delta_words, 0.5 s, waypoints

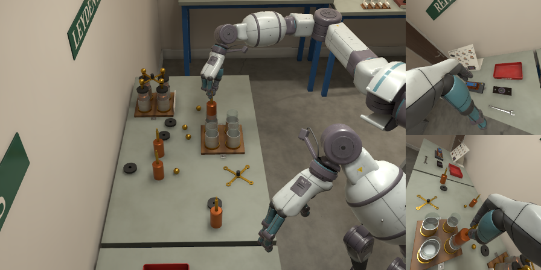R 23 1020 1463, -5 100 -7, -59 -8 -80, 0, tips 21 44 153, 24 70 155, 8 55 79. L 193 842 637, 0 100 0, 79 0 62, 119, tips 22 14 152, 30 -130 154, 6 -130 154. Base. Camera 1243, -1 65 76, 100 1 0

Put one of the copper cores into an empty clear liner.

R down 66 tipaway 0t503513496i502488496m500500501 L right 0 B500500500
